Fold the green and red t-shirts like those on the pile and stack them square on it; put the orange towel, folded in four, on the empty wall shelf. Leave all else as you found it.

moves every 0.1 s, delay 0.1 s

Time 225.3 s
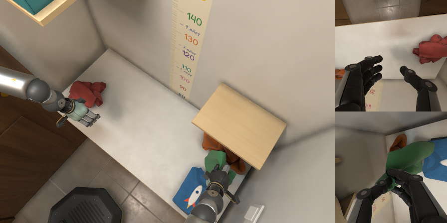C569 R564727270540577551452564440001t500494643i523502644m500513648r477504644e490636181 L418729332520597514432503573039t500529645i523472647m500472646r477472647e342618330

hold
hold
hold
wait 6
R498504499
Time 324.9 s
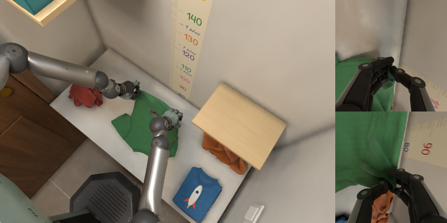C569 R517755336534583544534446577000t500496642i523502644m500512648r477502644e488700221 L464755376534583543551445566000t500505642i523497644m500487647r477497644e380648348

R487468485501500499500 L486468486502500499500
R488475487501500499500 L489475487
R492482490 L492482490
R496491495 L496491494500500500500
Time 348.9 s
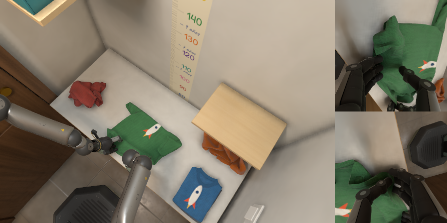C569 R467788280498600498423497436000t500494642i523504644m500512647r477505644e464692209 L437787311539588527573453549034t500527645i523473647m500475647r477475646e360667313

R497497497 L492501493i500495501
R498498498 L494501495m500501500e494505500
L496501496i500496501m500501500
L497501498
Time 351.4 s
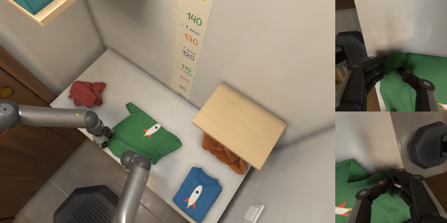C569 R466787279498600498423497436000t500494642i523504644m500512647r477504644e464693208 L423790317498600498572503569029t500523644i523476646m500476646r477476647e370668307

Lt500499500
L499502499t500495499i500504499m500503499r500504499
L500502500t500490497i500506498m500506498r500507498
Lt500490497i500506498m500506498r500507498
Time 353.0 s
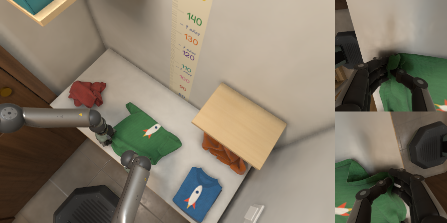C569 R466787279497600498423497436000t500494642i523504644m500512647r477504644e464693208 L426790319498600497572504569002t500506640i523490644m500487645r477491644e373669304

Lt500497500i500502500r500502500
Lm500505499
Li500502500r500503500
Lt500496499i500502500m500506499
Li500502500m500507498r500503499
Li500502500r500503499
Lt500495499r500503499
Lt500495498
Li500502499r500503499
Lt500495498m500508497
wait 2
R500495499501499499500 L497495499501499500500
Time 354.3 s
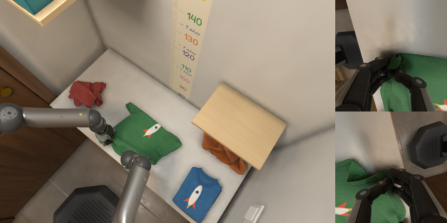C569 R466787279497600498423497436000t500494642i523504644m500512647r477504644e464693208 L426790319498600498572503569001t500505642i523493644m500487646r477493645e374669304

R500490498501498499500 L495489499501498499500
R500485497502496498500 L494481499502496498500
R500482497503495498500 L493475499503495497500i500501500r500502500
R501480496503495497500 L492473498503495497500
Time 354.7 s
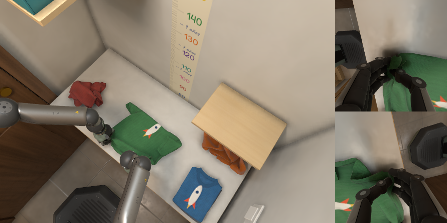C569 R466783279499600500426499433000t500494642i523504644m500512647r477504644e466693206 L424786319499600499570501572001t500505642i523494644m500487646r477495644e369666309

R502479496502495497500 L493473497503496497500i500501500
R503478497502495498500t500507497 L494474496502497498500m500509498
R503477497503496498500 L496474496502497498500t500494498i500501500
R503476496503497497500 L496474495503498498500
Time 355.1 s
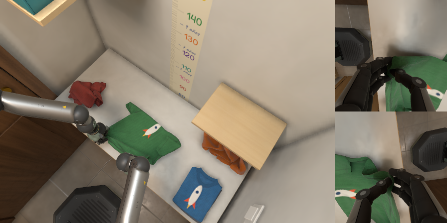C569 R467774278503600504431505428000t500494642i523504644m500512647r477504644e469693201 L422775318503600504565495576001t500505642i523495644m500487647r477496645e359659317

R502476496503497497500r500499500e516489497 L496474495503499497500i500501500m500509497r500501499e490485509
R501475496503497497500e529476499 L495474494503499497500t500493497i500502500r500502500
R503474494503497497500m500491497e533470500 L495474495503498498500
R503473493502497498500e530470500 L496474494503498498500m500510497
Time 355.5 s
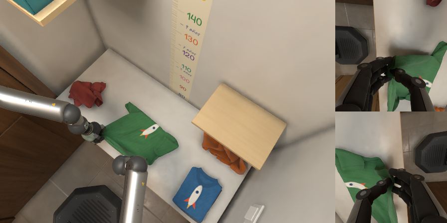C569 R469764277508599509435512425000t500494642i523504644m500512647r477504644e476688198 L420763317507599509563489577001t500505643i523495644m500487647r477497644e353653322

R503474493502497498500e526471500 L496475494503499498500
R502478494502498499500e520476499 L496479495502500498500
R501484495501498499500e512484499 L496486497501500498500t500492496i500502499r500502499
R500491497e506492501 L497492498m500511496
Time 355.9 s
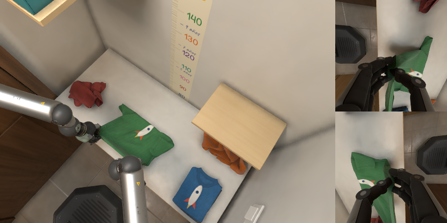C569 R470753274510599513438517423000t500494642i523504644m500512647r477504644e488677197 L419753315510599513561484577000t500505643i523496645m500487648r477497645e349647324

R500497499500500500500
hold
R500499499
hold
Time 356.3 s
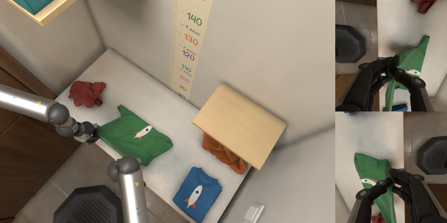C569 R470751274511599513439517423000t500494642i523504644m500512647r477504644e489675197 L418751314511598513561483577000t500505643i523497644m500487648r477498644e348647325

hold
hold
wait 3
Re505490504
R499499500e510480507
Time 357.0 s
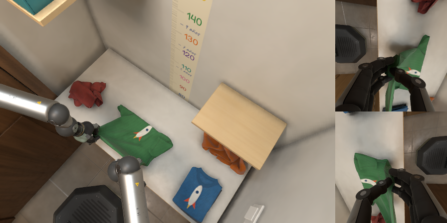C569 R470751273511599513439517423000t500494642i523504644m500512647r477504644e489675197 L418751314511599513561483577000t500505643i523497644m500487648r477498644e348647325

Re511476508
R499499499e510477508
Re509476509
Re508475510
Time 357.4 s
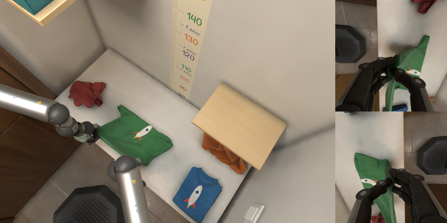C569 R470751274511598514439517423000t500494642i523504644m500512647r477504644e494665200 L418751314511599513561483577000t500505643i523497644m500487648r477498644e348647325

Re506475511
Re504476512
R499499499e503475513
Re502480510
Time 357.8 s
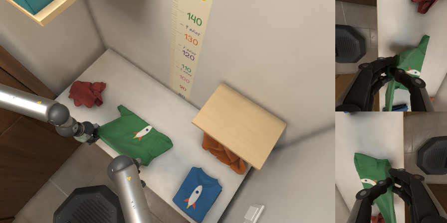C569 R470751274511598514439517423000t500494642i523504644m500512647r477504644e497654204 L419751314511598513561483577000t500505643i523497644m500487648r477498644e348647325

hold
hold
hold
R500498499 L500498499501499500500
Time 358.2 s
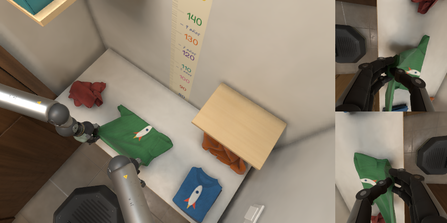C569 R470751274511598514439517423000t500494642i523504644m500512647r477504644e497649207 L418751314511598513561483577000t500505643i523497644m500487648r477498644e348647325

R500491498501500499500 L499492499502499499500
R500483498503499498500 L499483499502500498500
R500473497504499497500 L498473499504500497500
R500466496505500496500 L498466498505500497500
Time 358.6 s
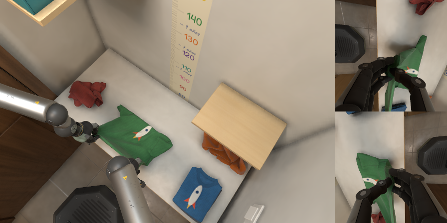C569 R471748274512598516440520423000t500494642i523504644m500512647r477504644e498648206 L419748314512598515560480577000t500505643i523497644m500487648r477498644e347645325

R501463496505500496500 L499463498505500496500
R500463497505500496500 L499463499505500496500
R500463498505500496500e504477498 L498464499505500496500
R500464498505500496500e503467501 L498464499506500496500e498479502
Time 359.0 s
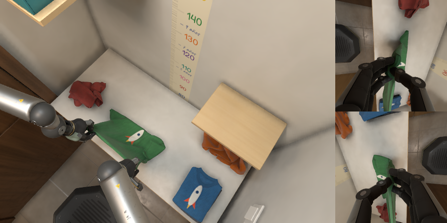C569 R471732273518596523441529425000t500494642i523504644m500512647r477504644e502640202 L419732314518596523559471575000t500505643i523497644m500487648r477498644e343638327

R500464498505500495500e502460503 L499463499506500496500e503469502
R499463498505500495500e499457503 L499463498506500496500e504460500
R499462498505500496500e498460502 L498463498505500496500e504457498
R499464499506500496500e496463500 L499465499505500496500e505458495
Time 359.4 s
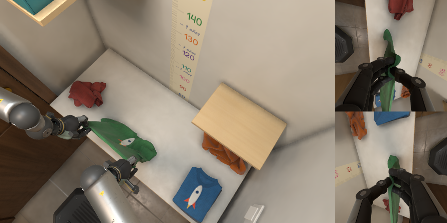C569 R471716273524592531444539427000t500494642i523504644m500512647r477505645e502624203 L419716314525592531557460572000t500505643i523497644m500487648r477498644e343624328

R500464498506500495500e495465499 L499465500506500496500e503463493
R501462500505500495500e493462499 L500462501506500496500e501462492
R500464500505500496500e492464498 L499464500505500496500e498468492
R500463501506500495500r500498499e492468495 L500463501506500496500e498468491
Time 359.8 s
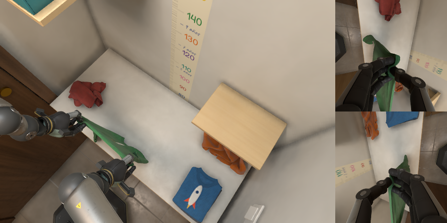C569 R472700273530587539447549431000t500494642i523504644m500512647r477505645e500607202 L419701315531587539554451568000t500505643i523497644m500487648r477498644e344607326

R501463501506500495500e490467494 L500463501506500496500e498467489
R501465500505500496500e490469493 L500465501506500496500e496472490
R501471500504500497500e493479494 L500471501505500497500e495481493
R501479500503500497500 L500479501503499498500e497484493
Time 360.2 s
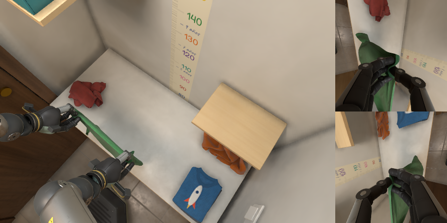C569 R472684274536581546450558436000t500494642i523504644m500512647r477505645e496592199 L419685316536581546550441564000t500505643i523497644m500487648r477498644e342592321

R500489500 L500490500e499490495
L500497499501500499500e500497499
hold
L499500499500500500500
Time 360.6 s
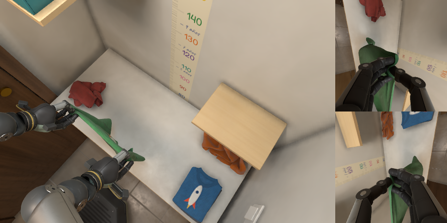C569 R473679274538579548452561437000t500494642i523504644m500512647r477505645e495589198 L420679316538579549548438562000t500505643i523497644m500487648r477498644e341588319

hold
L499499499
hold
hold
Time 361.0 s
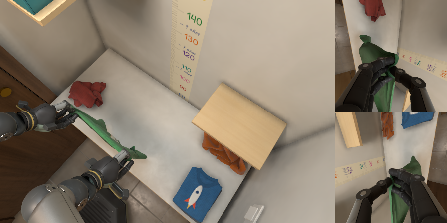C569 R473679274538579548452561437000t500494642i523504644m500512647r477505645e495589198 L420679316538579548549438562000t500505643i523497644m500487648r477498644e341588319

hold
hold
hold
hold
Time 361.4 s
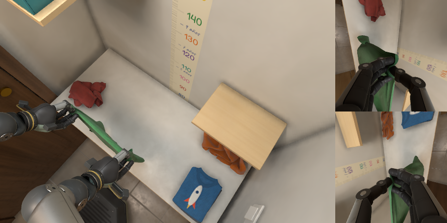C569 R473679274538579548452561437000t500494642i523504644m500512647r477505645e495589198 L420679316538579548549438562000t500505643i523497644m500487648r477498644e341588319

hold
B495499500
B482496500
B468492501
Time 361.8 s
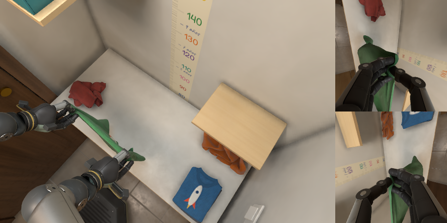C569 R473679274537579548452561437000t500494642i523504644m500512647r477505645e495589197 L420679316538579548549439562000t500505643i523497644m500487648r477498644e341588318

B461490501
B465491501
B477495500
hold
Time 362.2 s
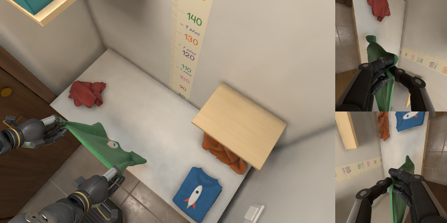C569 R465678259538579549452562437000t500494642i523504644m500512647r477504645e488588184 L412678300538578549548438562000t500505643i523497644m500487648r477498644e334587304

hold
hold
hold
hold
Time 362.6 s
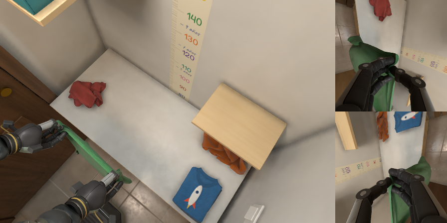C569 R466680259537579548452561437000t500494642i523504644m500512647r477504645e488589182 L413680301538579548548439563000t500505643i523497644m500487648r477498644e333588303

hold
hold
hold
hold
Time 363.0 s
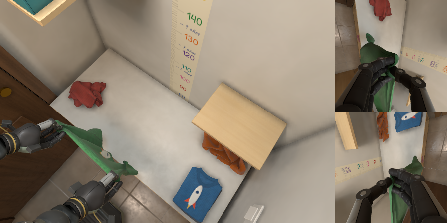C569 R464678257538579549452562437000t500494642i523504644m500512647r477504645e487588182 L412678299538578549548438562000t500505643i523497644m500487648r477498644e333587303

hold
R499500501 L500500501
R497498497
L497497495
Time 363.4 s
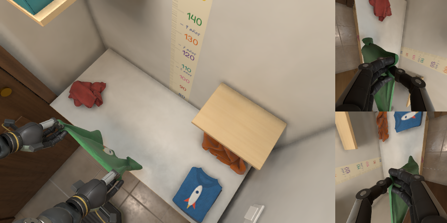C569 R465679259537579548452561437000t500494642i523504644m500512647r477504645e487589182 L413680301538579548548439562000t500505643i523497644m500487648r477498644e334588303

R497503495500500500500 L496503495500500500500
R497513495498500502500 L496512495498500502500
R496524495496500503500 L495524495496500503500
R495533494495501504500 L493533494495500504500
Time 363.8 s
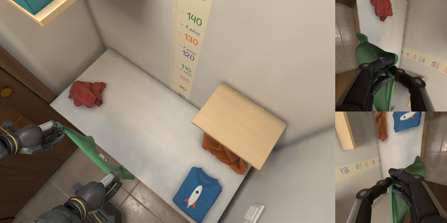C569 R464681257537580548451560436000t500494642i523504644m500512647r477504645e488590183 L411681299537580547549440563000t500505643i523497644m500487648r477498644e334589303

R494539494494501505500 L492538494494500505500
R494540493494500505500e504523512 L493539493493500505500e506523507
R495538494494500504500 L495538494494500504500e507523506
R496539494495500504500 L496539495495500504500e507527507
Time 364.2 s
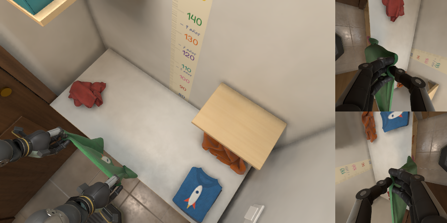C569 R462698255531586540447551432000t500494642i523504644m500512647r477504644e490599188 L409698297531586540553449568000t500505643i523497644m500487648r477498644e337598307

R497540496495500504500 L497539496495500504500e507527506
R498541497495500504500 L498540497495500504500e507527505
R498540497495500504500 L498540498495500503500e506527504
R498540498496500504500 L498541498495500503500
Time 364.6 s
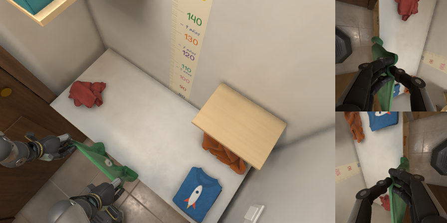C569 R461716253526591532444542428000t500494642i523504644m500512647r477504644e491610192 L408716295526591533556458572000t500505643i523497644m500487648r477498644e341610309

R498540498496500504500 L498540498495500504500
R499541498495500504500 L498541498495500504500
R500540498495500504500 L499540499495500503500
R499540498496500504500 L500540499496500503500
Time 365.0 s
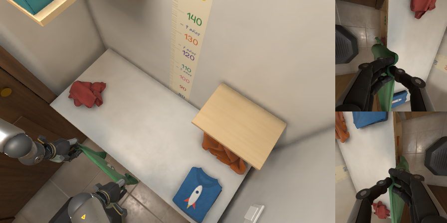C569 R460735253520595525442533426000t500494642i523504644m500512647r477504645e491623195 L407735294520595526558468575000t500505643i523497644m500487648r477498644e344622310

R499541499496500503500 L500540499496500503500e503535498
R500540500497500503500e495532504 L500540500497500503500e502535497
R500541501498500502500e495535500 L499541501498500502500e505531496
R501541501499500501500 L501541501498500501500e508529493
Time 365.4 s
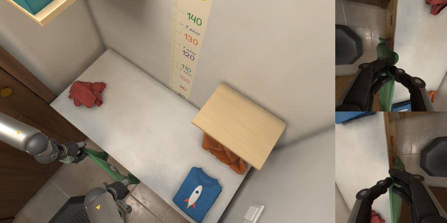C569 R460753252516597519440525424000t500494642i523504644m500512647r477504645e489635197 L407753294515597520560475576000t500505643i523497644m500487648r477498644e346636309

R502539502499500501500 L503539502e505531492
R502540503499500502500 L502540503499500501500e502535491
R502535503499500501500i500499500e491531499 L501535503499500501500
R502526502e493527496 L501526502499500500500
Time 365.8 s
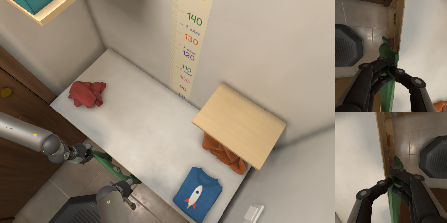C569 R461772254513598517440521423000t500494642i523504644m500512647r477504644e485649199 L408771295513598517560478577000t500505642i523497644m500487648r477498644e348650306

R504517503500500500500 L503517504
R505510506 L505511506
R508508510501500500500 L508508510501500499500
R511511514501500499500 L511510514
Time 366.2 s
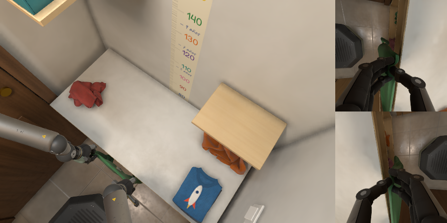C569 R463780256513598516440521423000t500494642i523503644m500512647r477504644e483657199 L409780297513598516560479577000t500505642i523497644m500487648r477498644e350656303

R513511517502500499500 L512511517501500499500
R513508517502500499500 L514509518502500499500
R514505517502500498500 L514505517502500499500
R514502517502500498500 L514502517502500498500
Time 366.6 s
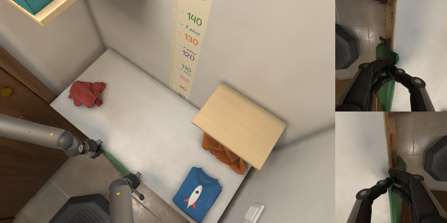C569 R468785263514597518440523423000t500494642i523503644m500512647r477504645e479660202 L415785305514597518560477577000t500505642i523497644m500487648r477498644e354659300

R514500518503500498500 L514500519503500497500
R515500519503500498500 L514500519503500497500
R515500519503500498500 L514500519503500498500
R514500518503500498500 L515500519503500498500
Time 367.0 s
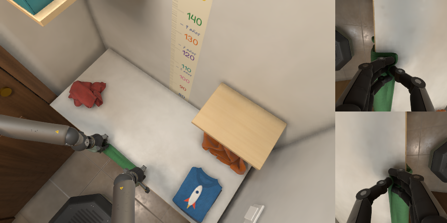C569 R475786271517596521441527424000t500494642i523503644m500512647r477505645e475662205 L422786313517596521559473576000t500505642i523497644m500487648r477498644e357661298

R514500518503501497500 L515500518503500498500
R515500518503500497500 L514500519504500498500
R515499519503500498500 L515499519504500497500
R516499519503500498500 L516499520503500497500m500511496e512513485
